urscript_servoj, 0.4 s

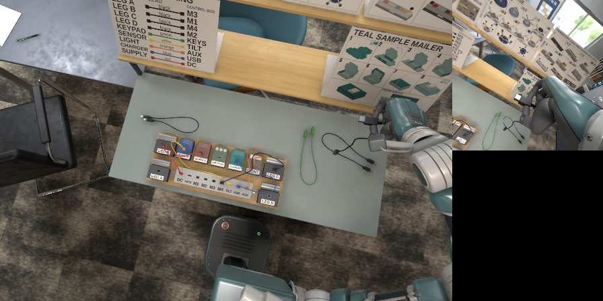R joints 140 45 -100 87 101 -83 44, 547 -156 1506, 6 11 -99, 100 2 6, 5, tips 18 32 107, 18 60 108, 6 45 62, -11 44 55, -23 42 51. Torso joints 847. Base. Camera 303 132 2155, 16 4 -99, 23 -97 -1
servoj([2.4397, 0.7771, -1.7432, 1.5223, 1.7619, -1.4496, 0.7748])
rq_move(241)
set_thumb([0.018, 0.032, 0.107])
set_index([0.018, 0.060, 0.108])
set_middle([0.006, 0.045, 0.062])
set_ring([-0.011, 0.044, 0.055])
set_little([-0.023, 0.042, 0.051])
set_torso([0.847])
set_base([0.000, 0.000, 0.0000])

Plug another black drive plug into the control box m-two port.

servoj([2.4712, 0.7064, -1.7021, 1.3579, 1.8080, -1.5101, 0.6592])
rq_move(255)
set_thumb([0.019, 0.044, 0.100])
set_index([0.020, 0.049, 0.102])
set_middle([0.006, 0.045, 0.063])
set_ring([-0.010, 0.043, 0.055])
set_little([-0.022, 0.042, 0.051])
set_base([0.000, 0.000, -0.0003])
